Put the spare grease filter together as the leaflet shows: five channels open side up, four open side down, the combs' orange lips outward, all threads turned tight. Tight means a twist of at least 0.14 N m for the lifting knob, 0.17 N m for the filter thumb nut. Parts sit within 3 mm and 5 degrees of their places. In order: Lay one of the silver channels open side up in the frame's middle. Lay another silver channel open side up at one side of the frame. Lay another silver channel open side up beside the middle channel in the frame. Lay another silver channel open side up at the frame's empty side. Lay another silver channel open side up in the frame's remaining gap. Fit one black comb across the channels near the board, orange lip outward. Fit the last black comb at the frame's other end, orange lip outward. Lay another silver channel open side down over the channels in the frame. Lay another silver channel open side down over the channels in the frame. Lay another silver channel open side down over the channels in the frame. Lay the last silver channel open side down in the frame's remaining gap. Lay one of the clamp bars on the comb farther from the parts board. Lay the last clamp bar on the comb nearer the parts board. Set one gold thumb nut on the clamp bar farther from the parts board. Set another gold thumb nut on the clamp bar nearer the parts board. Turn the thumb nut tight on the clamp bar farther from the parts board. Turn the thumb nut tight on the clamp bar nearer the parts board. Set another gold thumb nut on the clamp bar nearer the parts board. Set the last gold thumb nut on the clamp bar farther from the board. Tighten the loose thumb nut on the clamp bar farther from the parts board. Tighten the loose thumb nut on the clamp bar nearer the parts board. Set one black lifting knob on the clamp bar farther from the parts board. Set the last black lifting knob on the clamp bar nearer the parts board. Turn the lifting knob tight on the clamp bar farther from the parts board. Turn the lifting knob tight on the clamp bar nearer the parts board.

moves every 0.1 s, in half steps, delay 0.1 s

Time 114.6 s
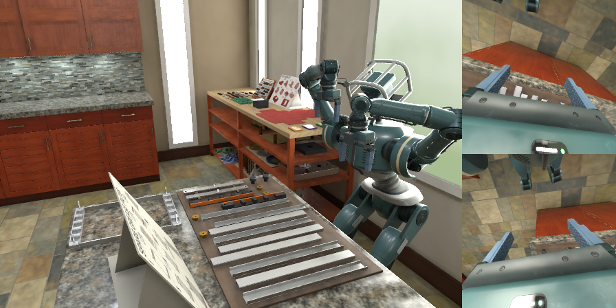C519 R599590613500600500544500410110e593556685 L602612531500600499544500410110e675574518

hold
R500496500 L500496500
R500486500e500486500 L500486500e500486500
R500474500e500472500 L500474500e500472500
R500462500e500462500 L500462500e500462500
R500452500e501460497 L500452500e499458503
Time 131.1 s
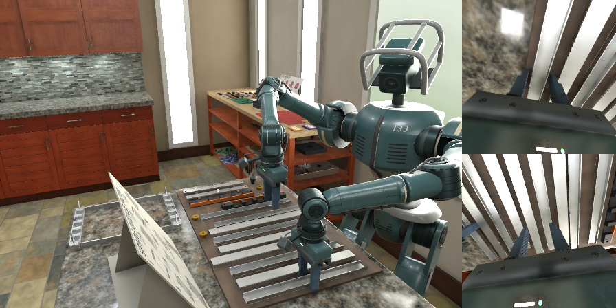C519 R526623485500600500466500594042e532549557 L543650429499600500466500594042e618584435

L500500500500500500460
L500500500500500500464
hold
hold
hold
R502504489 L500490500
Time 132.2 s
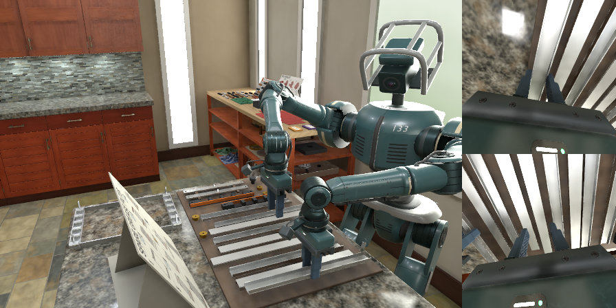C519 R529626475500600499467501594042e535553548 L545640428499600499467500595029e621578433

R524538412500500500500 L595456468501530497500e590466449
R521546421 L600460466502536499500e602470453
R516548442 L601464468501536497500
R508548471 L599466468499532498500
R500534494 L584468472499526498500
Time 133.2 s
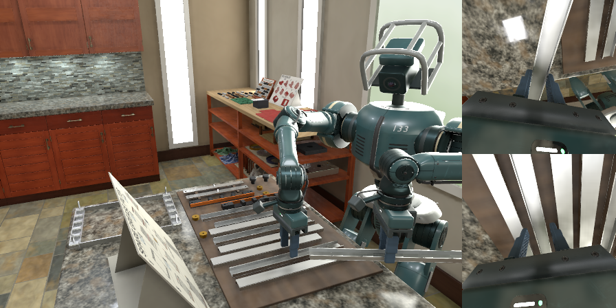C519 R535642453500600499467501594042e544569525 L584622416500600500509500600029e658569418

L500500500
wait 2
R500508500
R500516500
R500524500
R500526500
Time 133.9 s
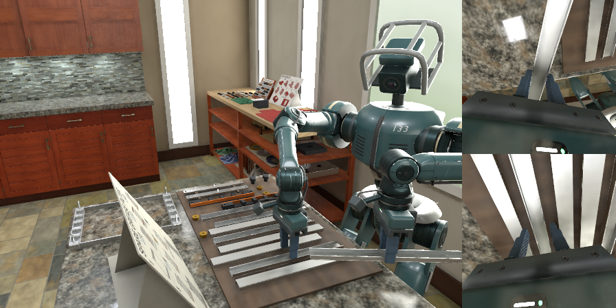C519 R535643453500600499467501594042e544570525 L584622416500600500509500600029e659569418

R502522499
R502516499
hold
hold
hold
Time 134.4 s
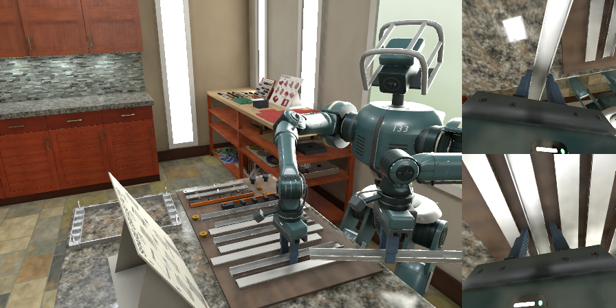C519 R535648453500600499467501594042e544573525 L584622416500600500509500600029e659569418

R500500500500498500460
R500500500500498500460
R500500500500500500464
hold
hold
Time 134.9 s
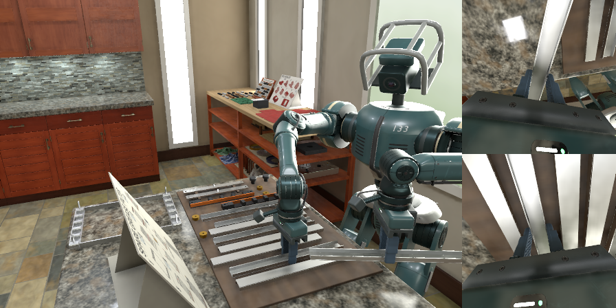C519 R535648453500600499466501594029e544573525 L584622416500600500509500600029e659569418

hold
R500492500
R500476500
R501456504500502500500
R505438513500508500500
R511434528500522500500 L495500508
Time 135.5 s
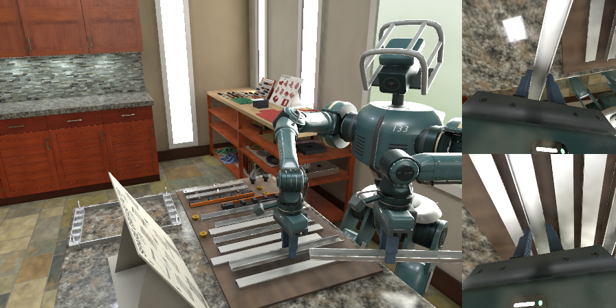C519 R535642453500600499467501595029e544570525 L584623416500600500509500600029e659569418

R517442545500540500500e490430542 L484498521
R523456555500552500500 L471498537
R524466557502558499500 L457498551
R523472555502558499500e491454549 L449500562
R521474554500558500500e489464549 L445500568
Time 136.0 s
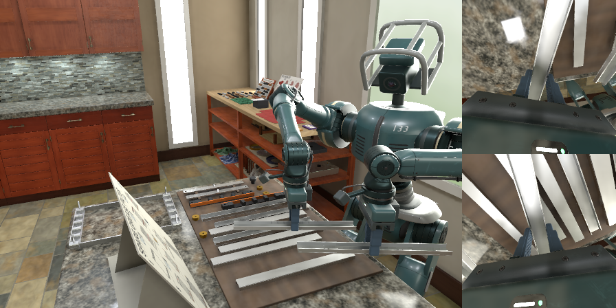C519 R540629466500600499509501600029e541553537 L576622424500600500509500600029e652568419

R523472553500556500500 L445500568
R523470555501554497500 L448498565
R522472552501546497500 L457498555
R518480542500532500500 L466500541e465492520
R511486528500518500500 L480500525
